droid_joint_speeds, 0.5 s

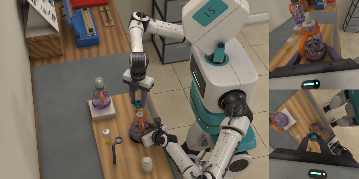R joints 105 19 -88 101 -75 95 -149, 398 -31 226, 0 -1 -100, -78 63 -1, 42. L joints 59 49 -96 124 -152 23 34, 393 -19 53, 34 -78 -53, -92 -40 0, 89. Torso joints 353. Camera 621 1199 1533, -12 -71 -70, -98 18 -1

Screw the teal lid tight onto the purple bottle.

[-0.10, -0.07, -0.07, 0.03, -0.10, -0.09, -0.07, 0.75, 0.00, 0.00, 0.00, 0.00, 0.00, 0.00, 0.00, 0.38, 0.000]
